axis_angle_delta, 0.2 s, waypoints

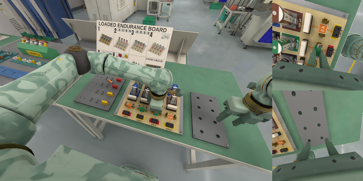R 418 -284 103, 0 0 -100, 0 -100 0, 49. L 419 0 42, 0 -9 -100, -100 0 0, 13. Base. Head 17 50. Camera 146 23 495, 62 19 -76, 29 -96 0

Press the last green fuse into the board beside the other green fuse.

right position: 0.0 0.0 0.0
left position: -0.1 0.1 -0.6; gripper: 0.0
base: 0.0 0.0 0.0
